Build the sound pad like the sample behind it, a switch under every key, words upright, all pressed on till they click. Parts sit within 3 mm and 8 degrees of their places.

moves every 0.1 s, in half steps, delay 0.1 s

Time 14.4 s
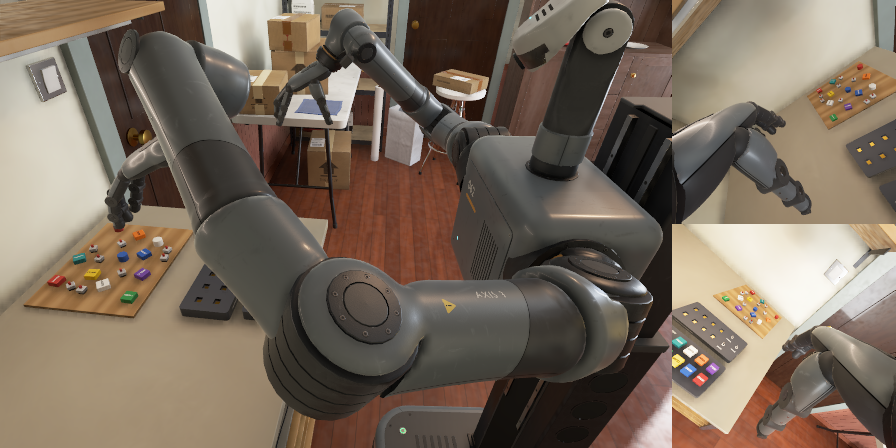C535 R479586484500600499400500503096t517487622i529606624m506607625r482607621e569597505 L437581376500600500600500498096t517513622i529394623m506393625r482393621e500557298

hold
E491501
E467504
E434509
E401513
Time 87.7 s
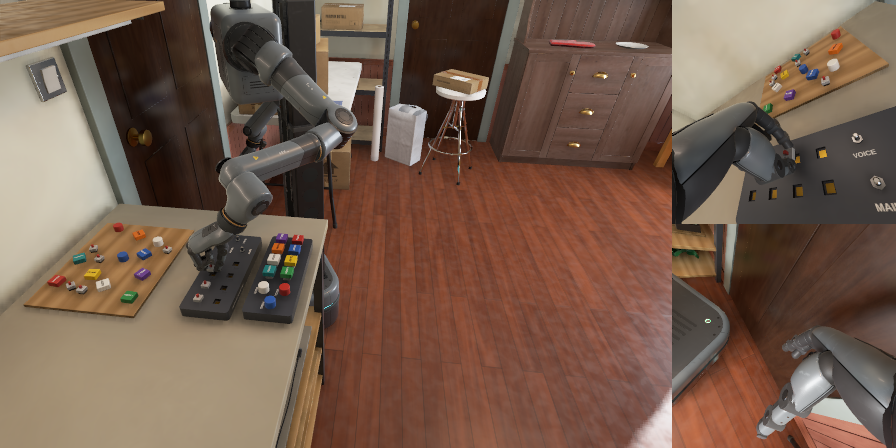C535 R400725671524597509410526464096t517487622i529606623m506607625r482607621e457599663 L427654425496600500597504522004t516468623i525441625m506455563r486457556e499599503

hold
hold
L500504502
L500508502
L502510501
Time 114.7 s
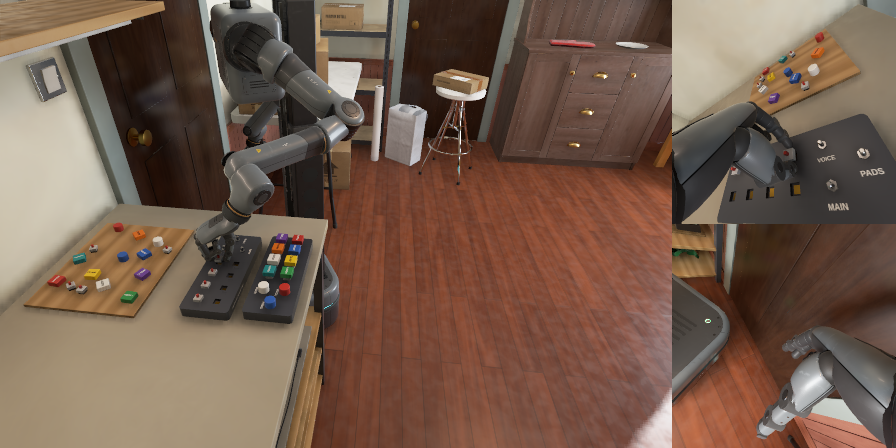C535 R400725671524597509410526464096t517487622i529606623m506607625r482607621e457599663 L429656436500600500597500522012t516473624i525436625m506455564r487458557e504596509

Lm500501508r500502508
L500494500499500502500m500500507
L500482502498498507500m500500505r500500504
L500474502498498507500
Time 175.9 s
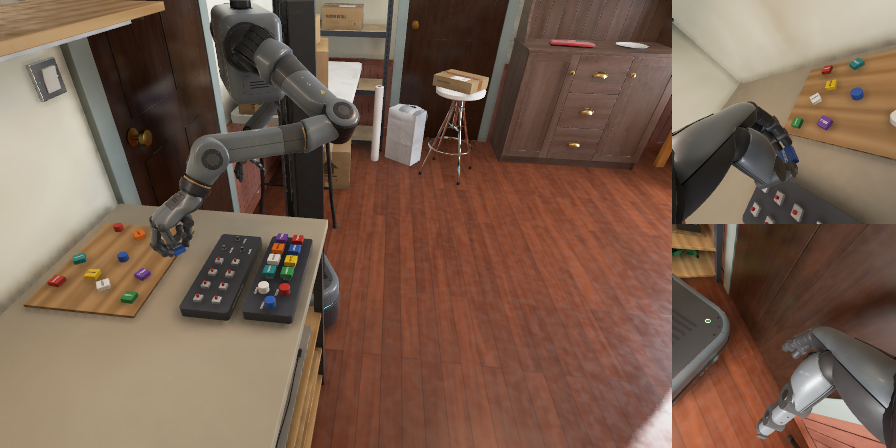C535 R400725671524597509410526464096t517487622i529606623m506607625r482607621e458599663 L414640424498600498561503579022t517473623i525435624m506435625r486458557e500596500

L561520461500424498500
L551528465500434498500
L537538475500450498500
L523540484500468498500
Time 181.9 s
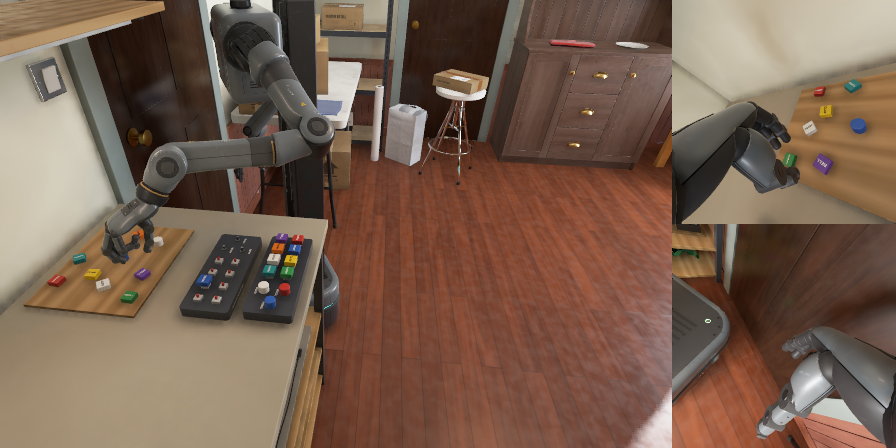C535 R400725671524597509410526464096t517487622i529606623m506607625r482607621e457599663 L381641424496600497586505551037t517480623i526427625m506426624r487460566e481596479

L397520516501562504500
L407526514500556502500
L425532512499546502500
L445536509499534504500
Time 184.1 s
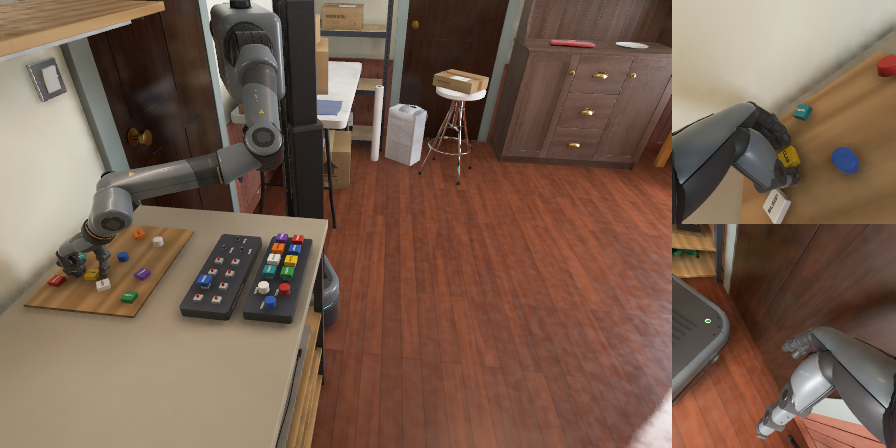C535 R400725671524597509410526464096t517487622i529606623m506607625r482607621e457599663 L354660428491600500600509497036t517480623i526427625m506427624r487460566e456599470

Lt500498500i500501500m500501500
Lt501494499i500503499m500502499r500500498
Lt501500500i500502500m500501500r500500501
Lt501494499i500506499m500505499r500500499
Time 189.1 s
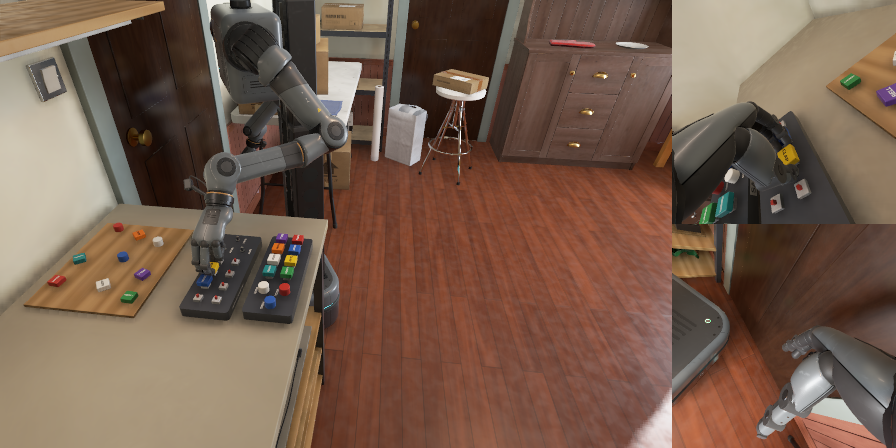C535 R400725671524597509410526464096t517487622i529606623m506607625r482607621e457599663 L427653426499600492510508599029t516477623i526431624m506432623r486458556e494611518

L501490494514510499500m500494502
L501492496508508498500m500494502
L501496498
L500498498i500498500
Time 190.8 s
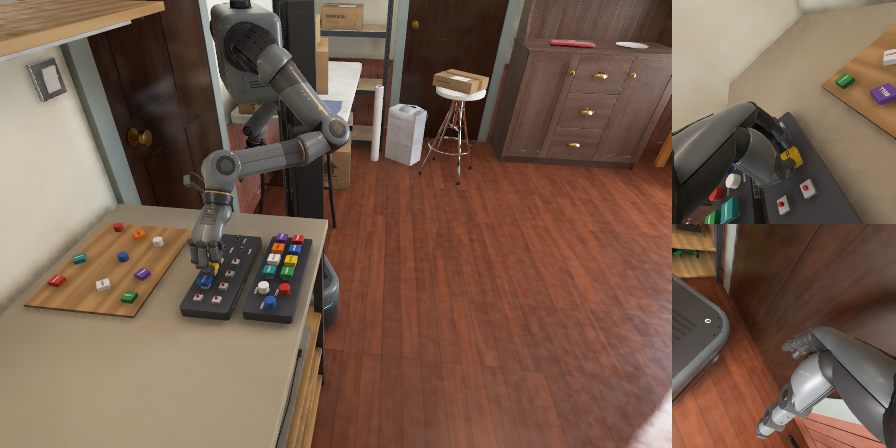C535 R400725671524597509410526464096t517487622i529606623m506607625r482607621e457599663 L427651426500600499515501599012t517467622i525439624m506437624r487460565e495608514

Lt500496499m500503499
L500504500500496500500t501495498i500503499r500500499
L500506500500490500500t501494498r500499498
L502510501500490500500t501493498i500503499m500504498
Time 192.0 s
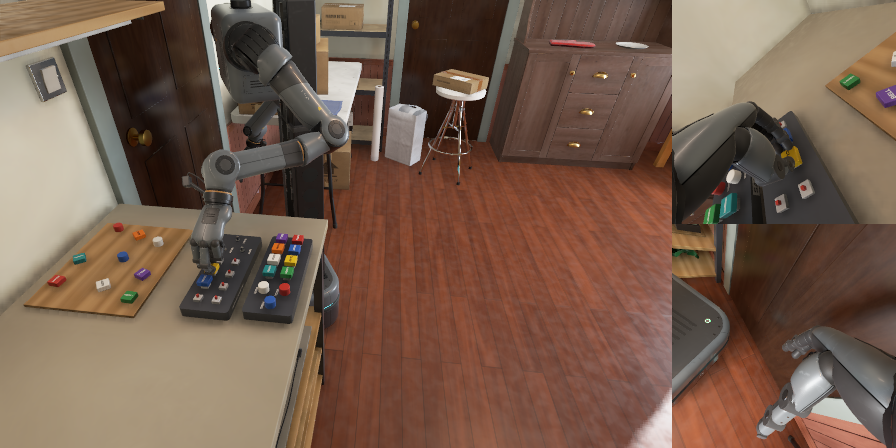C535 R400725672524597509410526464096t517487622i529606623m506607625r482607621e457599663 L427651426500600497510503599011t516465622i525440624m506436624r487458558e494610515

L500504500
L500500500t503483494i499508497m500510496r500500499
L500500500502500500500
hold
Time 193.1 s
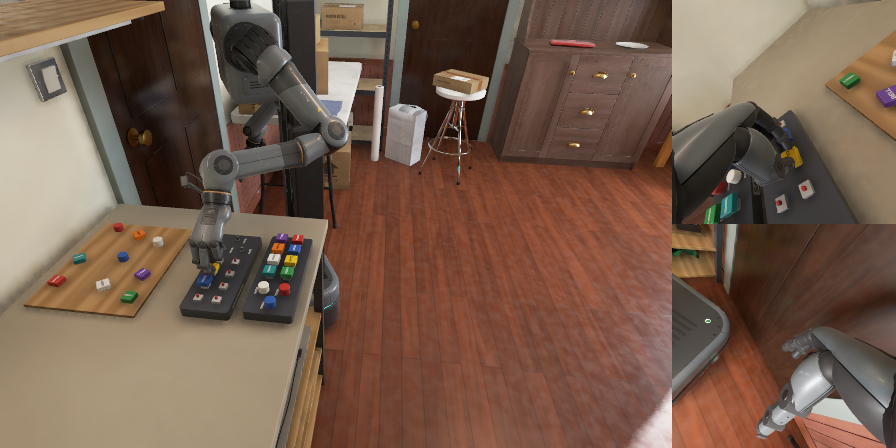C535 R400725671524597509410526464096t517487622i529606623m506607625r482607621e458599663 L427651426500600499510501600016t517467622i525436624m506435624r487460562e494610514

Lm500496501r500500504
Lt500503500
hold
L500500500500502500500t500499500
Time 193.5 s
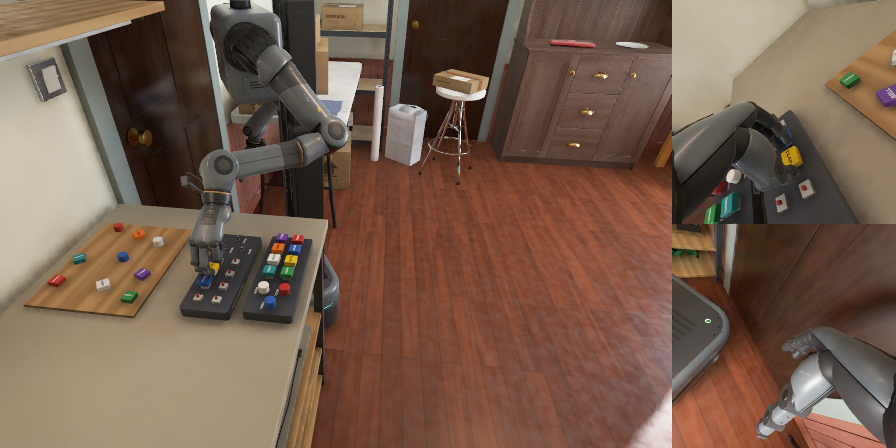C535 R400725671524597509410526464096t517487622i529606623m506607625r482607621e458599663 L428651426500600500510500600033t517479624i526429624m506429625r487460566e494610514

L500500500500508500500t500499500
L500500500500510500500
hold
hold
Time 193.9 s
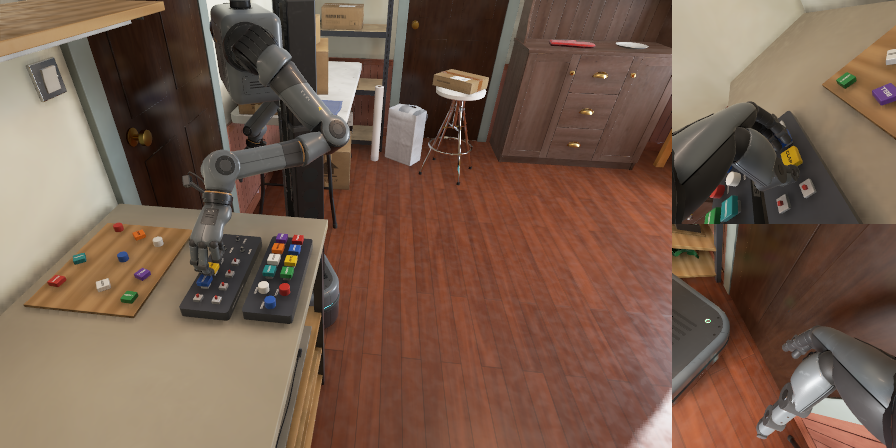C535 R400725671524597509410526464096t517487622i529606623m506607625r482607621e458599663 L428651426500600500515500599032t517478624i526429624m506429625r487460567e495608514

L498486499t500502500i500498500m500497500
L491472496
L466460488
L439456478i500499500e468506442
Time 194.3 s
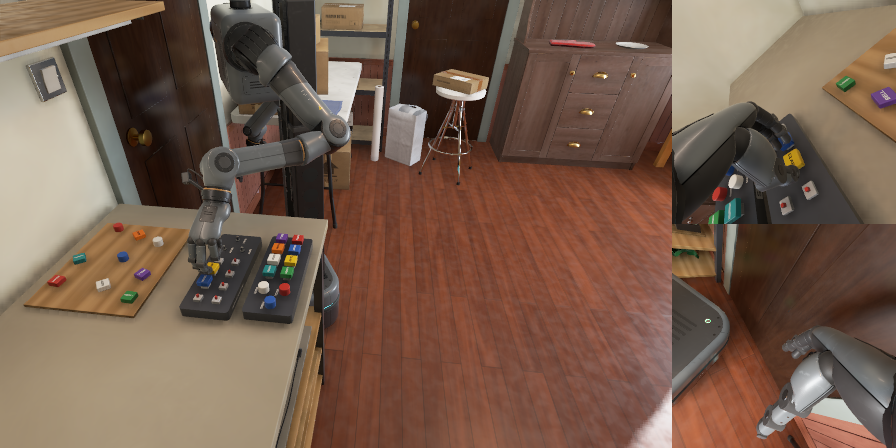C535 R400725671524597509410526464096t517487622i529606623m506607625r482607621e457599663 L426647425500600500515500599036t517479624i526427624m506427625r487460567e494609511

L416466469498502500500e450510428
L403482464e435512425
L398496461498500500500e426514429
L400506460e422510439
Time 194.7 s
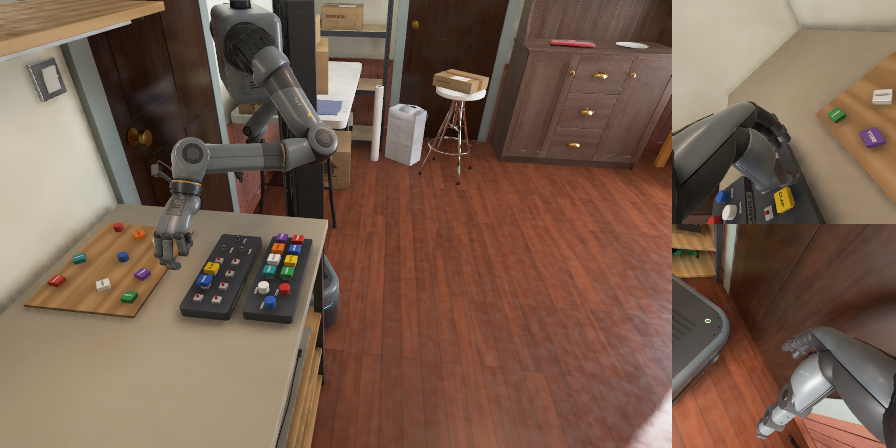C535 R400725671524597509410526464096t517487622i529606623m506607625r482607621e458599663 L407641418500600499516501599037t517480624i526427624m506426625r487460567e480611495

L407518465498500500500
L416528469
L437540476498502500500
L457542484
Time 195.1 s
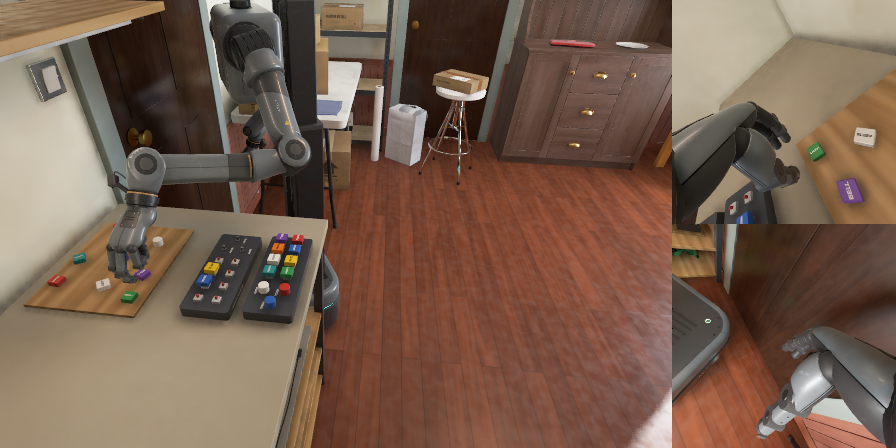C535 R400725671524597509410526464096t517487622i529606623m506607625r482607621e457599663 L388646411500600498516502599037t517480624i526427624m506426625r487460567e465613486

L478536493499500502500
L491526498
L498514500
hold
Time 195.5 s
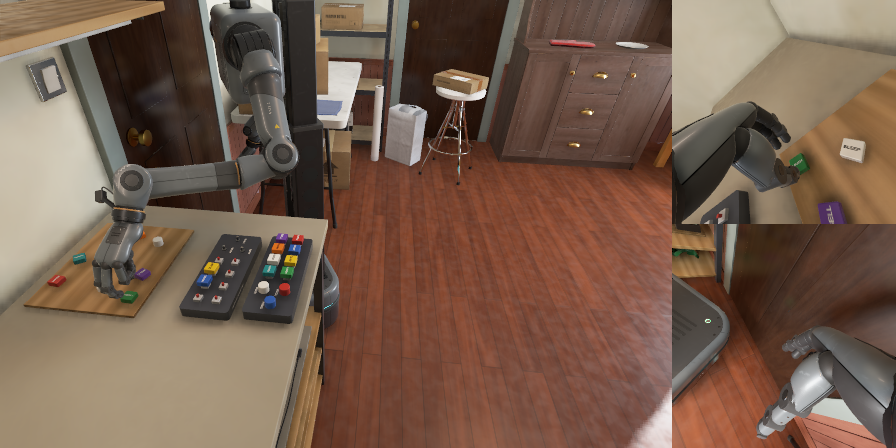C535 R400725671524597509410526464096t517487622i529606623m506607625r482607621e457599663 L383653409500600497516503599037t517480624i526427624m506426625r487460567e462614486

hold
L502514500
L504526499
L504532501
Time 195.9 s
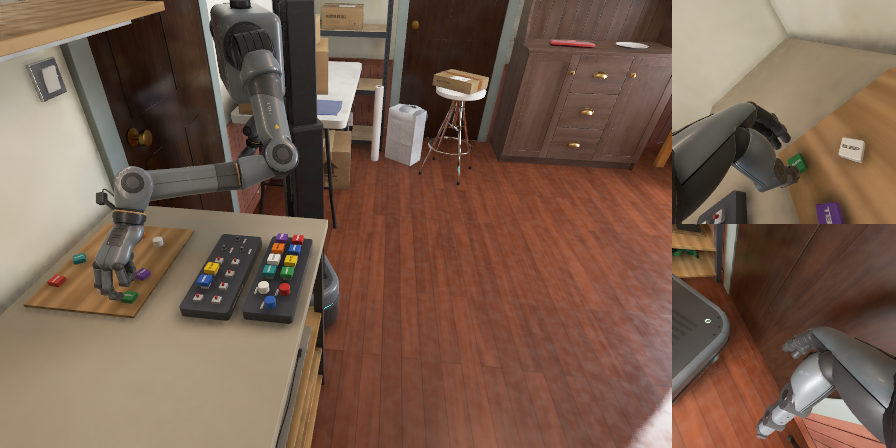C535 R400725671524597509410526464096t517487622i529606623m506607625r482607621e457599663 L384655409500600497516503599037t517480624i526427624m506426625r487460567e462614487

L502530501
L500524500
L500514500
L500506500
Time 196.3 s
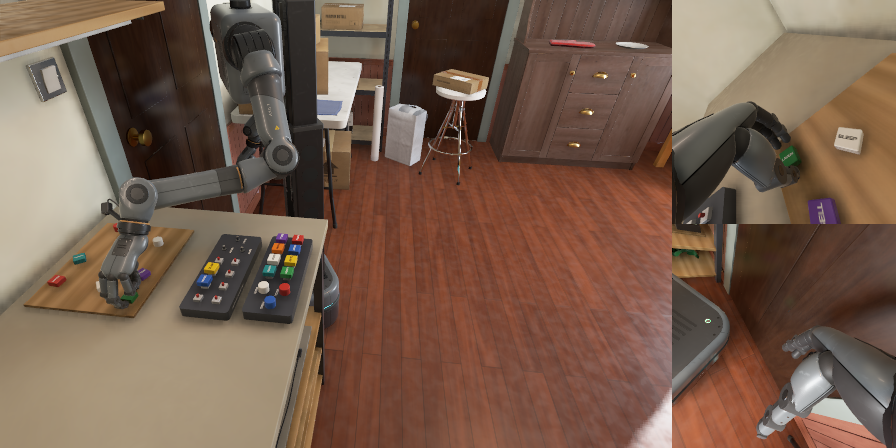C535 R400725671524597509410526464096t517487622i529606623m506607625r482607621e457599663 L384661409499600497516503599037t517480624i526427624m506426625r487460567e462615488

hold
hold
Lt500495500i500505500m500506500
Lt500490500i499510500m500511500
Lt500496499i500501500m500502499
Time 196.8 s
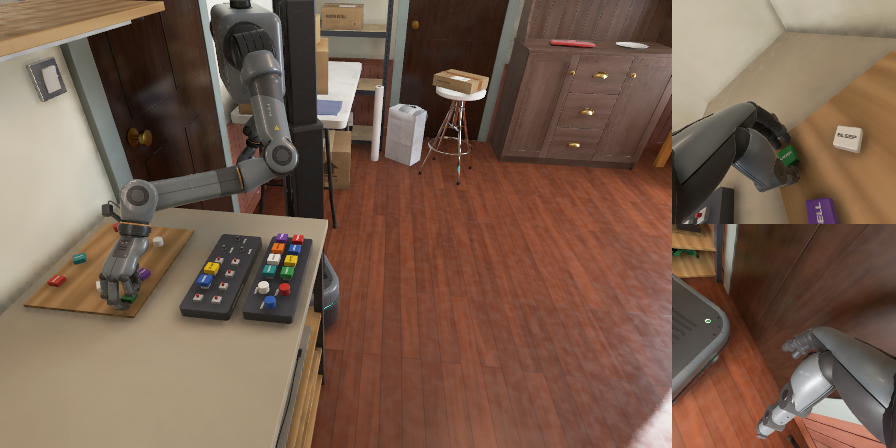C535 R400725671524597509410526464096t517487622i529606623m506607625r482607621e457599663 L384661409499600497516503599033t517478624i526429624m506429625r487460567e462615488

Lt501491498i500503499m500503498r500499498
Lt501487497i500504499m500504498r500500497
hold
L500492500m500506499r500500497
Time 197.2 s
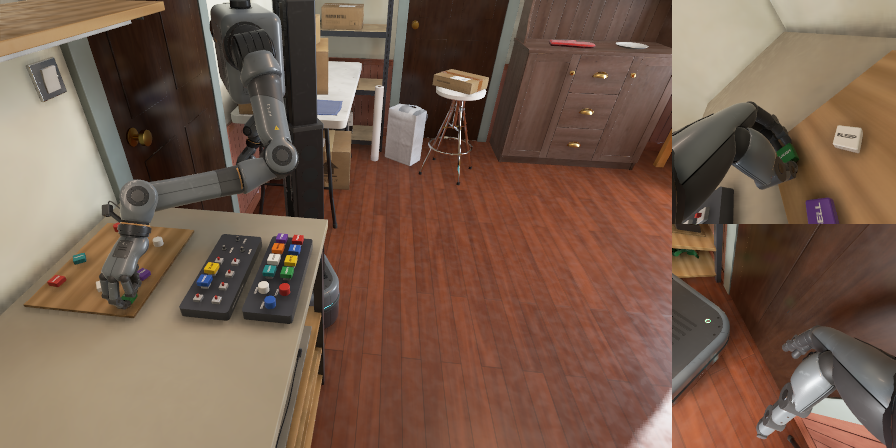C535 R400725671524597509410526464096t517487622i529606623m506607625r482607621e457599663 L384661409499600497516503599023t517472623i525432624m506432624r487460564e462616488

L500478500i500506499m500507498r500500497
L509456504500508500500t501489498i499507499e524486490
L524434515500522500500t501489497r500500497
L544426529500542500500
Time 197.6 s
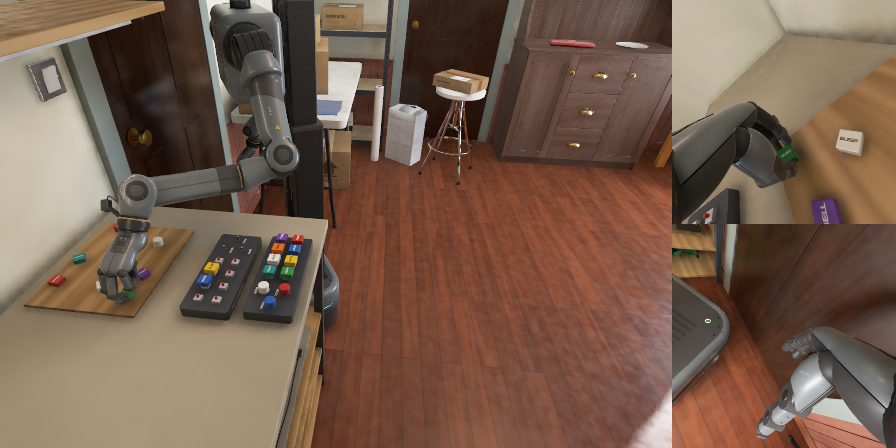C535 R400725671524597509410526464096t517487622i529606623m506607625r482607621e458599663 L385654410499600497520503598023t517472623i525433625m506433624r487460561e467613487

L567434541500564500500
L582452550501578498500r500499497
L587468553501586498500
L587482555502588500500
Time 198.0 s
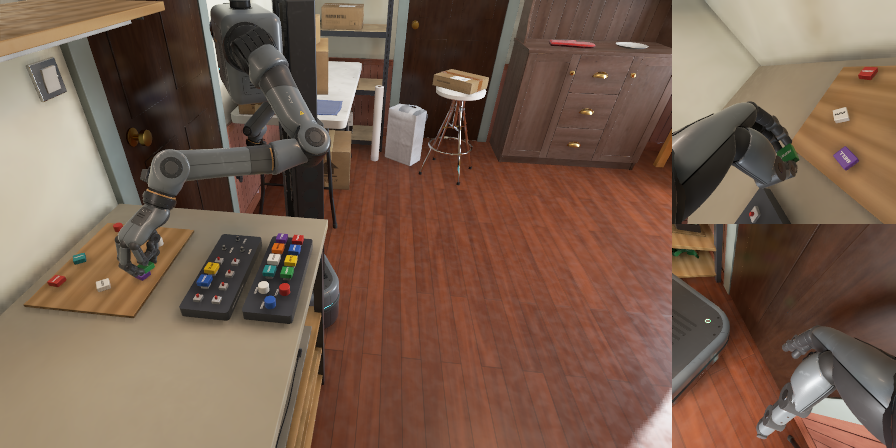C535 R400725671524597509410526464096t517487622i529606623m506607625r482607621e458599663 L400642419499600498564502577023t517472623i525433625m506433624r487459558e492599492

L589492555502588500500
L589502553500586500500r500498499e558432529
L584514550500582502500e533464527
L572526543502570501500
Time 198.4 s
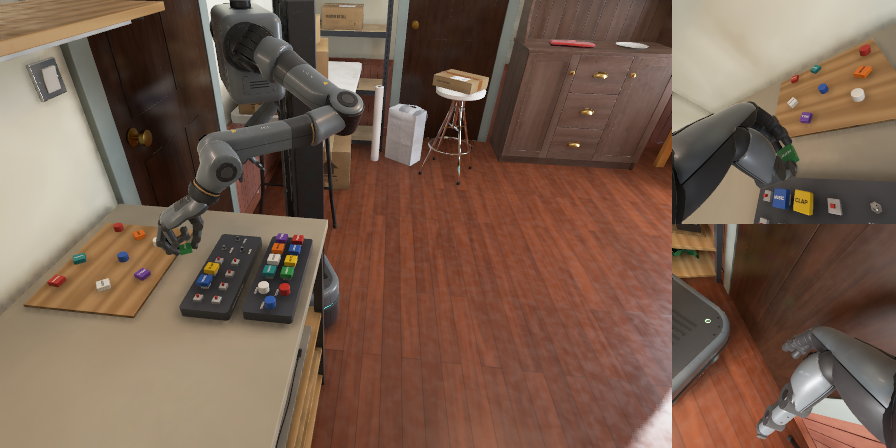C535 R400725671524597509410526464096t517487622i529606623m506607625r482607621e457599663 L419641430498600498597502523023t517472623i525433625m506433624r486458557e506584499

L553536531502552501500
L533538517502532500500
L516532506502514500500
L504520501
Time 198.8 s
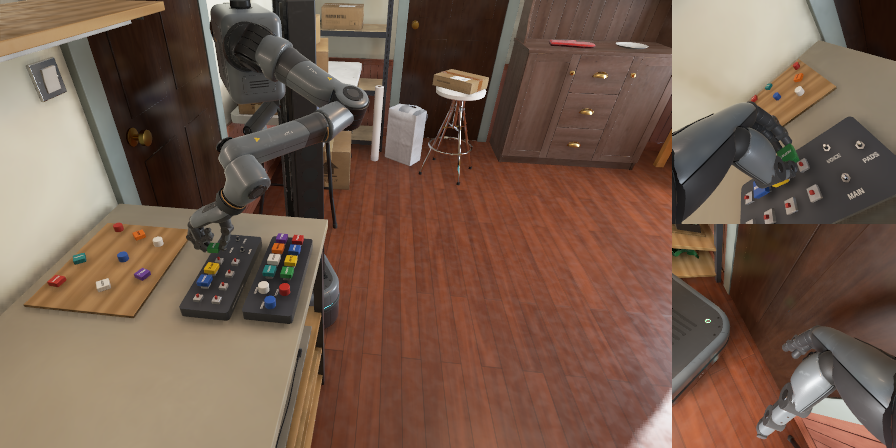C535 R400725671524597509410526464096t517487622i529606623m506607625r482607621e457599663 L429648436497600500599503489023t517472623i525433625m506433624r486457556e506585500

hold
L500502500
hold
hold
L500506500500502500500
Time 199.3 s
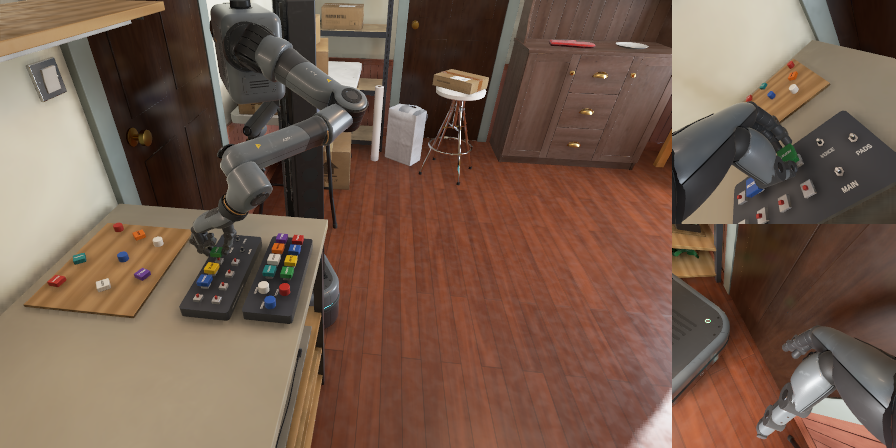C535 R400725671524597509410526464096t517487622i529606623m506607625r482607621e457599663 L429649436497600500599503489023t517472623i525433625m506433624r486457556e506585500

L500512500500504500500
L500514500
L500512500
L500510502
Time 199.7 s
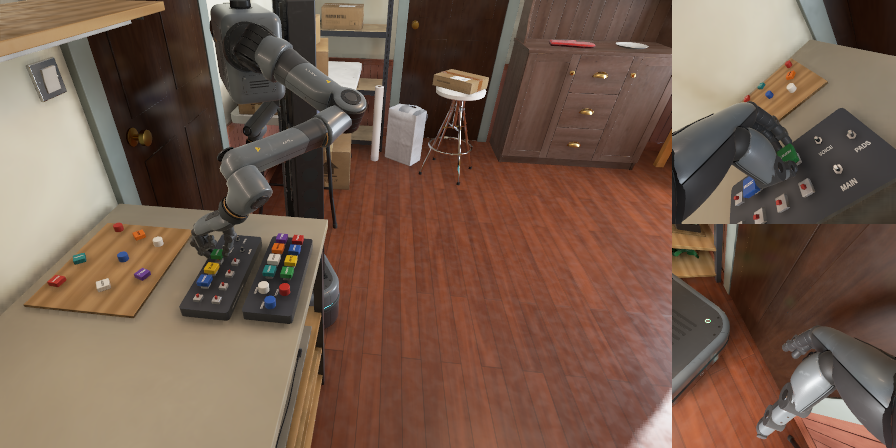C535 R400725671524597509410526464096t517487622i529606623m506607625r482607621e457599663 L429652436497600501599503487023t517472623i525433625m506433624r486457556e505586499

L500506502500502500500
L500504500
hold
hold
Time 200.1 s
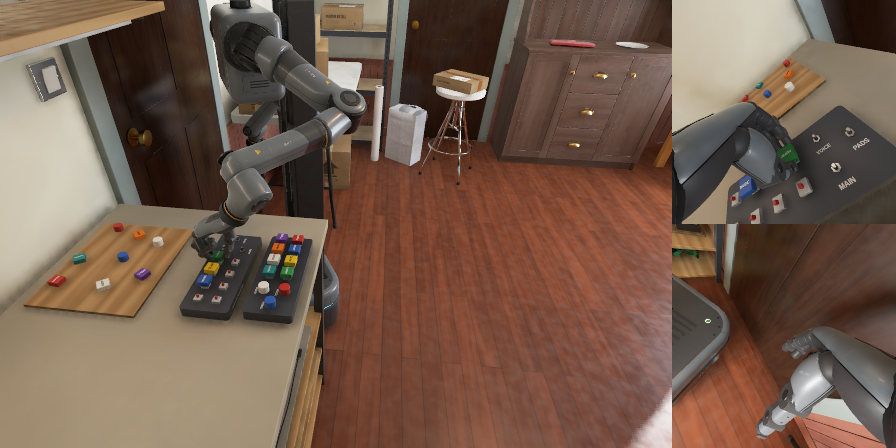C535 R400725671524597509410526464096t517487622i529606623m506607625r482607621e457599663 L429653437497600501599503486022t517472623i525433625m506433624r486457556e505587499

Lt502483495i499508497m500508497r500501501
Lt504468487i499517494m500516494r500501502
L502502500t507453474i498525489m500524488
Lt508452472i498526489m500525487r500500501
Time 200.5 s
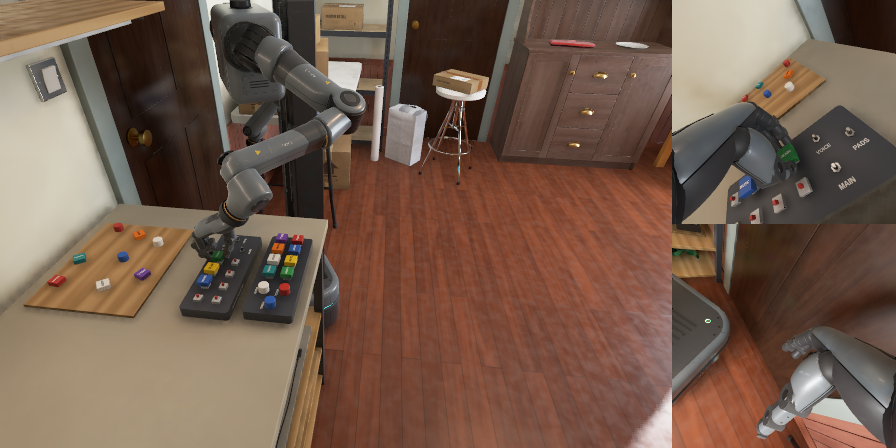C535 R400725671524597509410526464096t517487622i529606623m506607625r482607621e457599663 L429653437497600501599503486021t516471623i525433624m506434624r487458557e505587499

Lt508452472i498526489m500525487r500500499
L502506500
L502514500m500526487
L504520499
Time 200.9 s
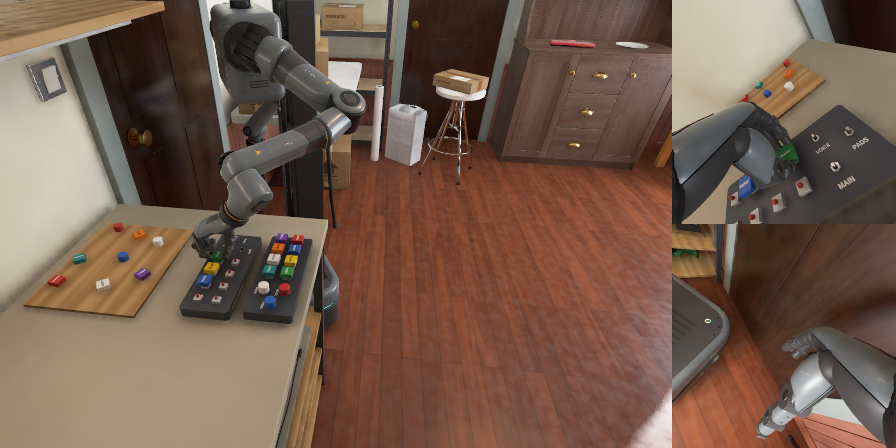C535 R400725671524597509410526464096t517487622i529606623m506607625r482607621e457599663 L429653437496600501599504486020t515470623i525434624m506433624r487458557e505587499

L506528499
L506530499501500498500
L508534498
hold
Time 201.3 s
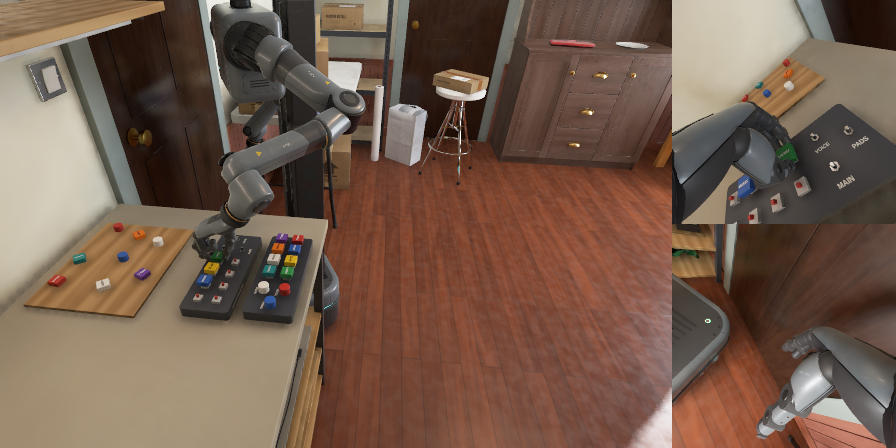C535 R400725672524597509410526464096t517487622i529606623m506607625r482607621e457599663 L429654437496600500599504486020t515470622i525434624m506433624r487458557e504588499

hold
L506522499
L502510500
L501508498
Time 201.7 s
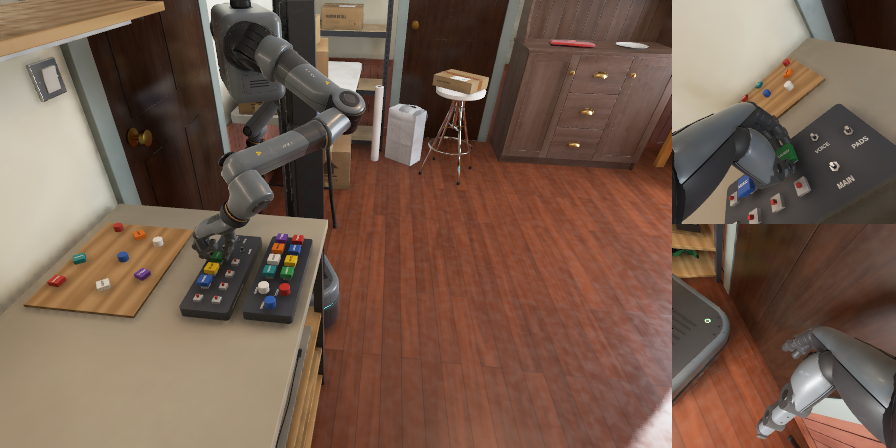C535 R400725672524597509410526464096t517487622i529606623m506607625r482607621e457599663 L429654437496600500599504486020t515470623i525434624m506433624r487458557e505587499

L502506500
L502506500
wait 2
L501502498t504473490i499514496m500514495
L500496498t500501500i500501500m500501500
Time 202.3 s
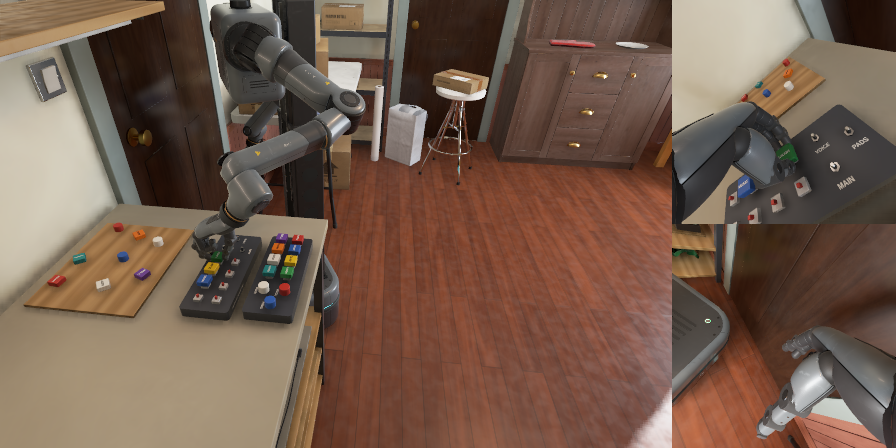C535 R400725671524597509410526464096t517487622i529606623m506607625r482607621e457599663 L429654437497600501599503486020t515470623i525434624m506433624r487458557e505587499

L500486500i500499500m500499500
L494472499500498500500t500501500i500499500m500499500
L470458503500490500500t500501499i500498499m500499499
L442456506500480500500t500504500i500496500m500497500r500500501e501484487
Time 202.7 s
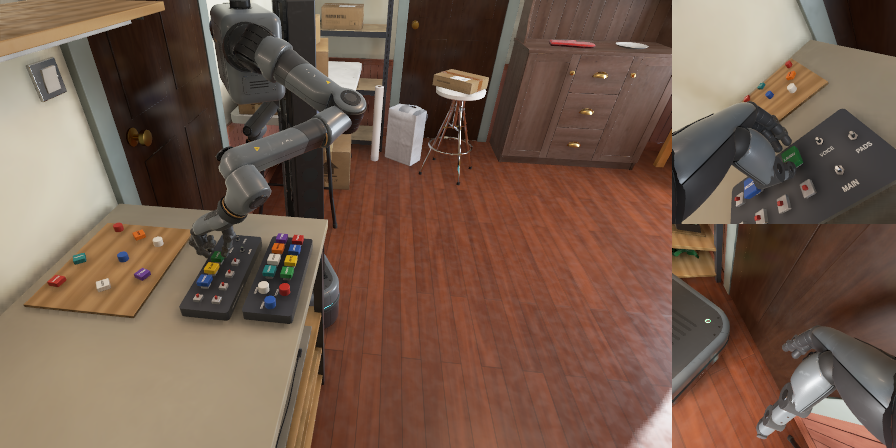C535 R400725671524597509410526464096t517487622i529606623m506607625r482607621e457599663 L427648437497600501599503490024t515472623i525432624m506432624r487458557e505586499

L417464505500472500500t501509500i501492500m500493500r500501505
L401476507500470500500i501494501m500495500
L395484508500470500500t502505501i500498501r500501505
L395488509499470502500r500501505
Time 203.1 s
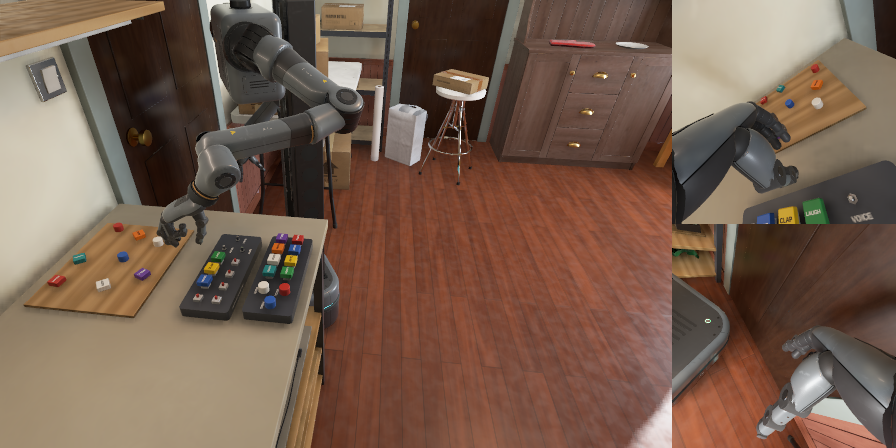C535 R400725671524597509410526464096t517487622i529606623m506607625r482607621e457599663 L407642438498600500599502511038t516480623i526425625m506426624r487459562e502585492

L395492507499472502500r500501505
L395494507500474502500
L395498507500474500500
L397504506498476500500
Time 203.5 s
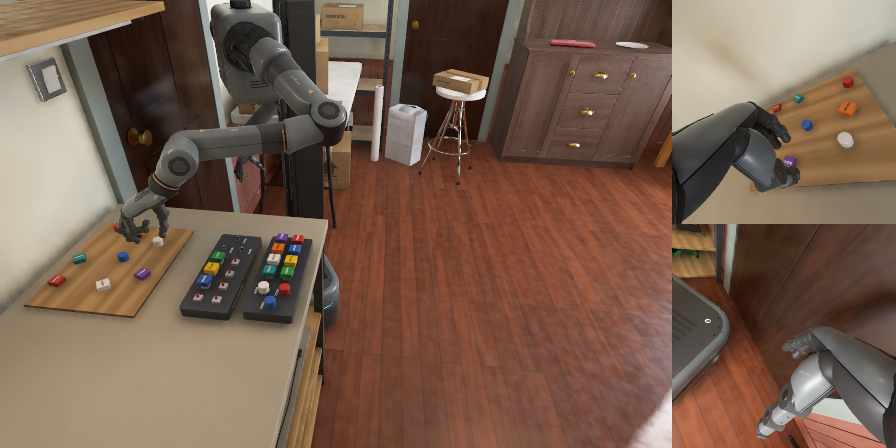C535 R400725671524597509410526464096t517487622i529606623m506607625r482607621e457599663 L384641439498600500595502531038t517481624i526427625m506426624r487460566e490591483

L397506506499480502500
L397508506500482502500
L395512507500484500500
L397516506498486500500
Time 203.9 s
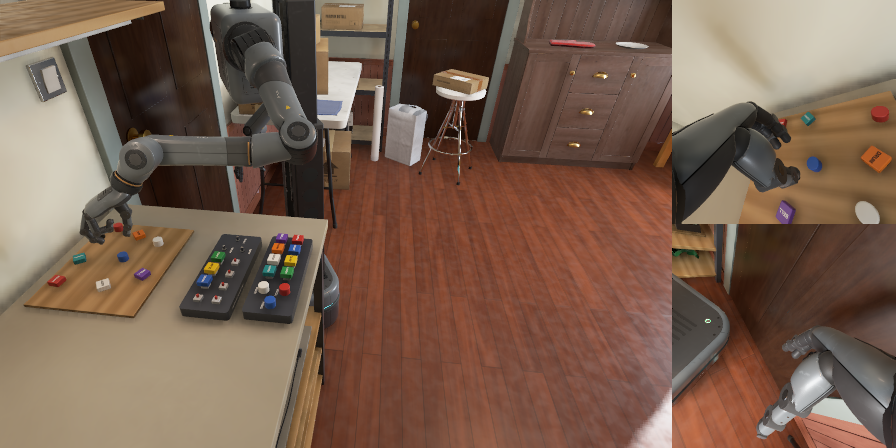C535 R400725671524597509410526464096t517487622i529606623m506607625r482607621e457599663 L361643441498600499590502544038t517481624i526427625m506426624r487460567e471600476

L402522505498488500500
L413528506500490500500
L432530506500494502500
L451534503500496502500
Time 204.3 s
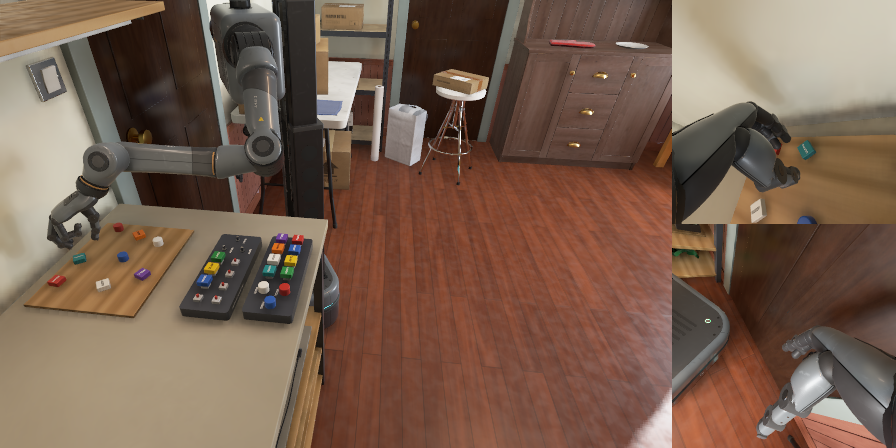C535 R400725671524597509410526464096t517487622i529606623m506607625r482607621e457599663 L342648442498600499587503550038t517481624i526427625m506426624r487460567e452606475

L472530503
L488522501
L498512500
L500504500
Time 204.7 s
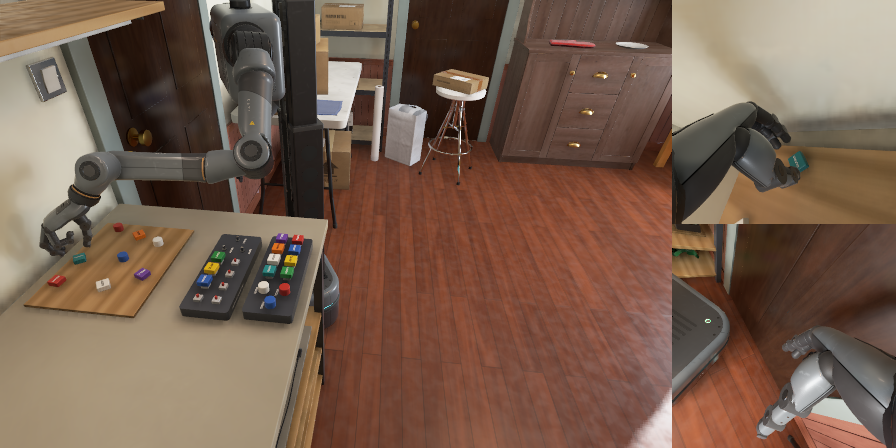C535 R400725671524597509410526464096t517487622i529606623m506607625r482607621e457599663 L338653442497600499586503551038t517481624i526427625m506426624r487460567e448608477

hold
hold
L500512500
L500524500
L500528500
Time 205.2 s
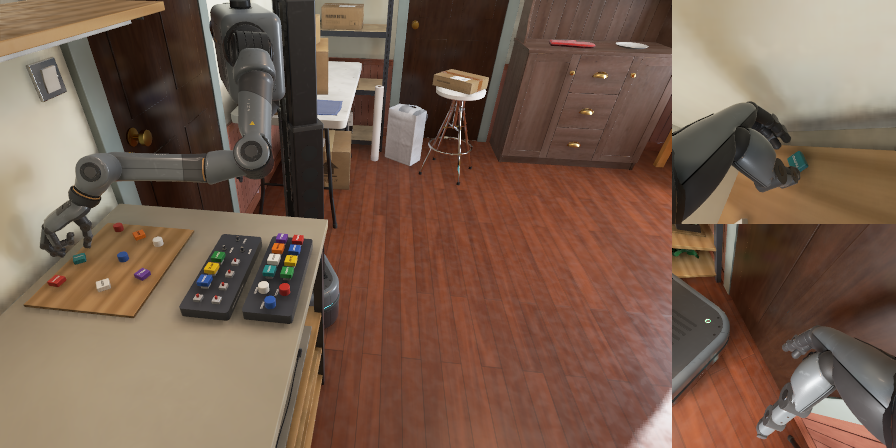C535 R400725671524597509410526464096t517487622i529606623m506607625r482607621e457599663 L338655442497600499586503551038t517481624i526427625m506426624r487460567e448609477

L500528500
L500522500
L500514500
L500506500
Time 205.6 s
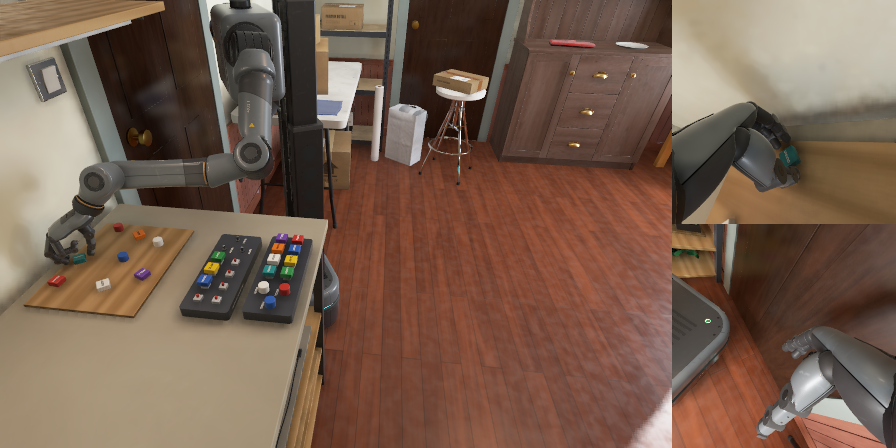C535 R400725671524597509410526464096t517487622i529606623m506607625r482607621e457599663 L338660442497600499586503551038t517481624i526427625m506426624r487460567e448610479

hold
Lt500499500
hold
Lt500497500i500504500m500502501
Lt500491500i499506500m500508501
Lt500489500i499507500m500511500
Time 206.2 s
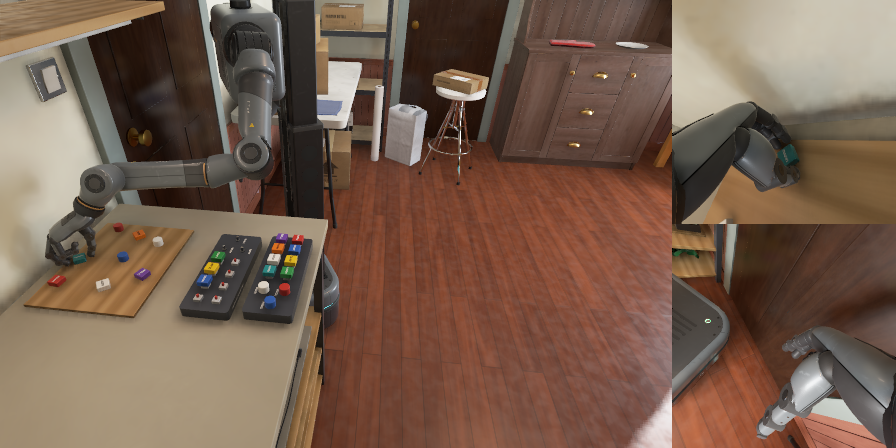C535 R400725671524597509410526464096t517487622i529606623m506607625r482607621e457599663 L338661442497600499586503551033t517478624i526430625m506428625r487460567e448611479

Lt500495500i499507500m500506500
hold
Lt500496499i500503499m500502499
Lt501490497i500504498m500505498r500500497
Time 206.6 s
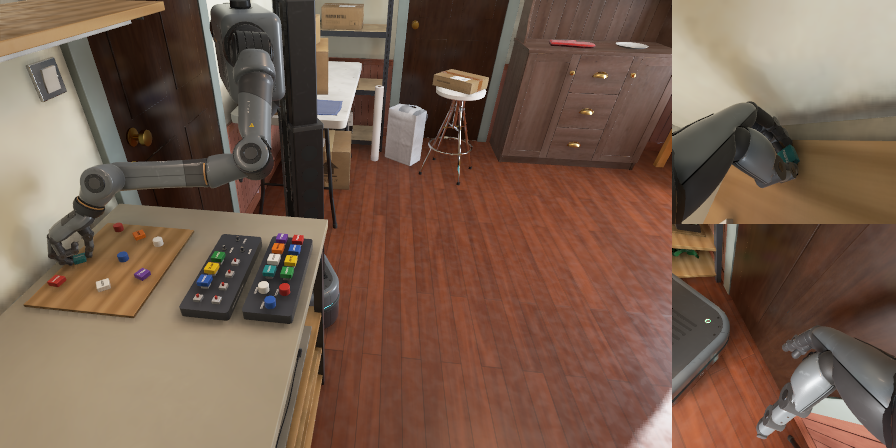C535 R400725671524597509410526464096t517487622i529606623m506607625r482607621e457599663 L338661442497600499586503551025t517475624i525434625m506434625r487460567e448610479

Lt501485496i500506498m500506497
L500498500r500500497
L500486500i499508498m500507498r500500497
L504470499500502498500r500500497
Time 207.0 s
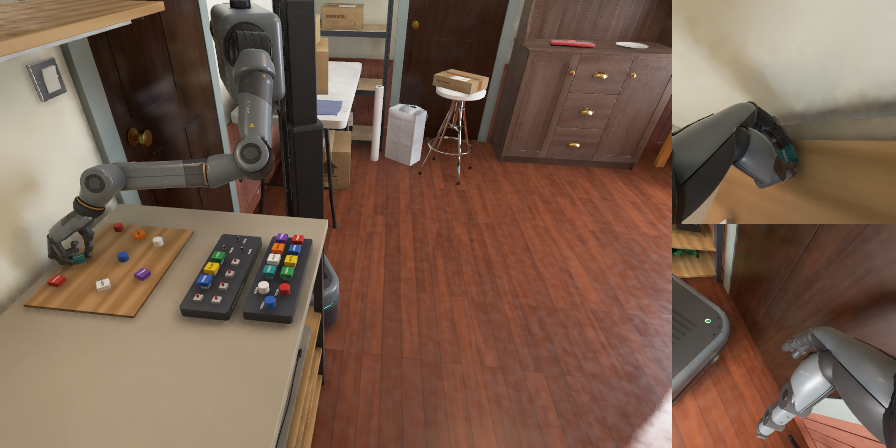C535 R400725671524597509410526464096t517487622i529606623m506607625r482607621e457599663 L338660442497600499586503551022t516473623i525434625m506434624r487460563e448610478

L522450499500514498500t502487497
L547438497500528500500r500500497
L575444494500544500500
L593454492500558500500
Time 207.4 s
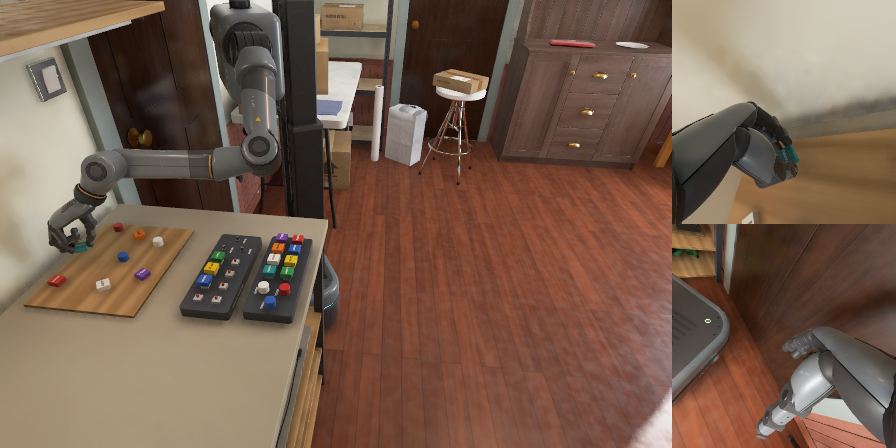C535 R400725671524597509410526464096t517487622i529606623m506607625r482607621e457599663 L348648441498600499594503533022t517473623i525434625m506435625r487460560e459602473

L601464492500564500500r500499498
L601472494501566498500e573424487
L603480494501568498500e557446499
L605484493502568500500r500499499
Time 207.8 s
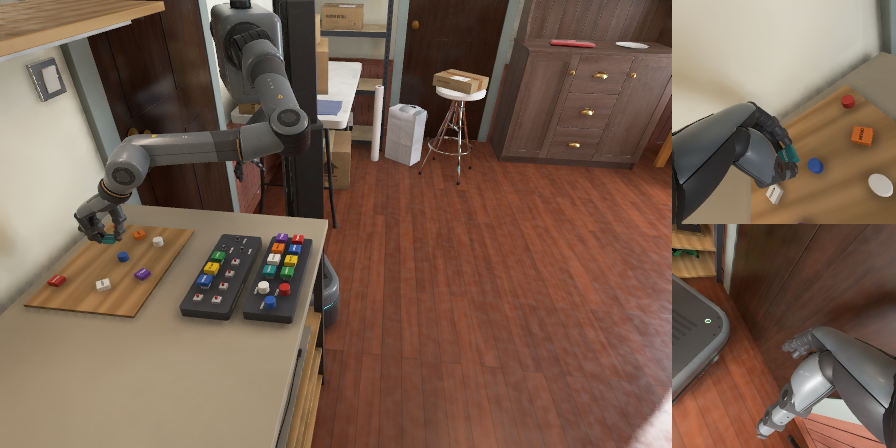C535 R400725671524597509410526464096t517487622i529606623m506607625r482607621e457599663 L370642440498600499599502485022t517473623i525434625m506435625r487459558e475586470

L607488491502568500500
L607490491502570500500
L607494491501570498500
L607498491501570498500
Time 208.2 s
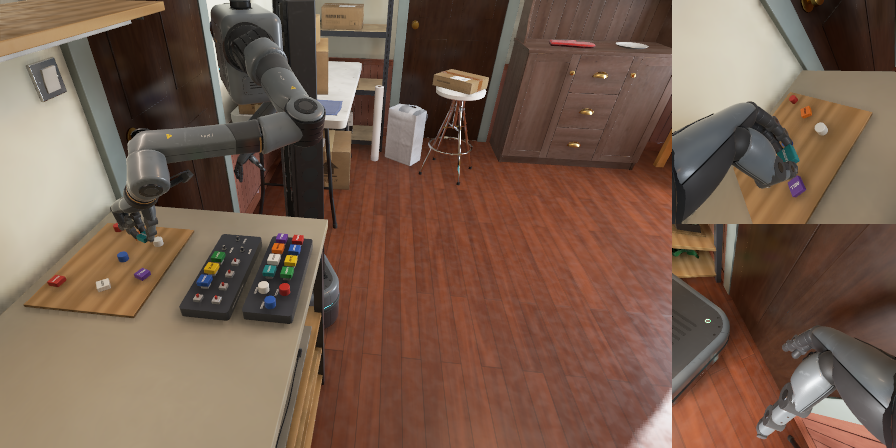C535 R400725671524597509410526464096t517487622i529606623m506607625r482607621e458599663 L393640438497600501579503439022t517473623i525434625m506435625r487458557e481583472

L607500491501570498500
L609504492501568498500
L609508492500568498500e510478498
L609512490500568498500e510474498
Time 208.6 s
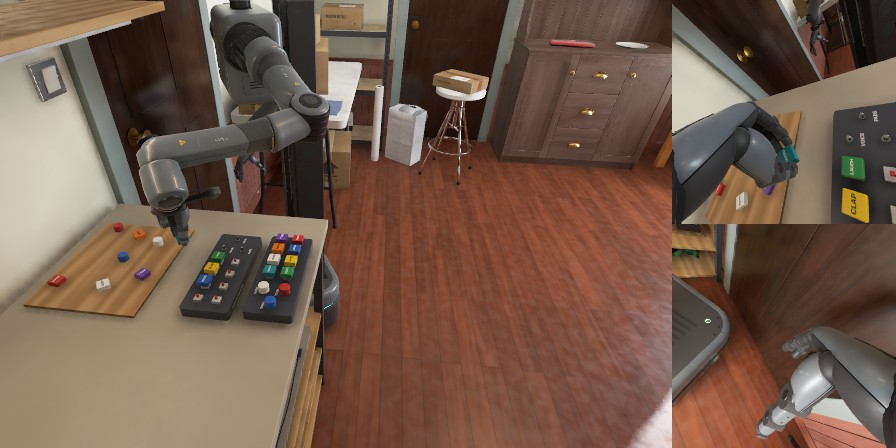C535 R400725671524597509410526464096t517487622i529606623m506607625r482607621e458599663 L416640437498600502539503408022t517473623i525434625m506435625r487458557e484579472

L603516492501566498500e512464497
L593522494501560498500e510444491
L575528495501548496500e504444489
L554530495500534498500e498472492
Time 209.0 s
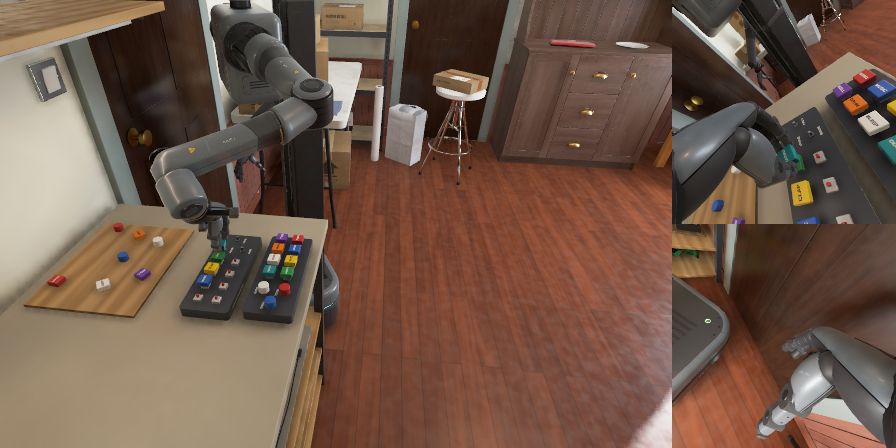C535 R400725671524597509410526464096t517487622i529606623m506607625r482607621e458599663 L435645435499600503496503400022t517473623i525434625m506435625r487458557e486570471

L530530497500518498500
L510524498500506498500
L500514500
hold
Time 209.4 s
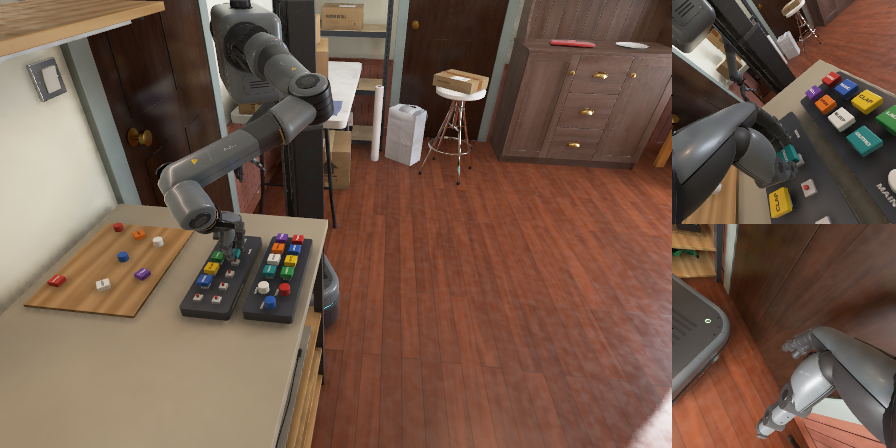C535 R400725671524597509410526464096t517487622i529606623m506607625r482607621e457599663 L439650435500600503488503401022t517473623i525434625m506435625r487458557e485570470

hold
hold
L500504500500502500500
L502510501
L502512501500502500500
